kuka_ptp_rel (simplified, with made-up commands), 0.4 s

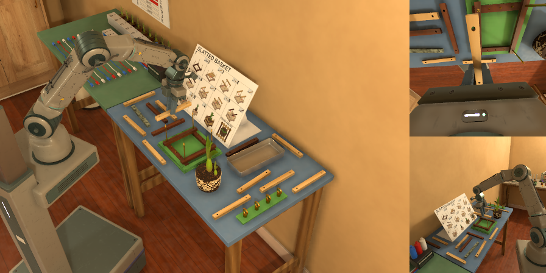R joints 65 34 36 95 -23 70 0, 427 -317 183, -19 8 -98, -36 -93 -1, 17. Torso joints 511. Base. Camera -698 -1194 1298, 63 40 -66, 53 -85 -2

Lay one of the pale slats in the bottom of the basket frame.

PTP_REL {A1 2.53, A2 7.85, A3 -4.24, A4 -8.07, A5 -3.12, A6 -0.38, A7 -6.34}
GRIP(0.1)
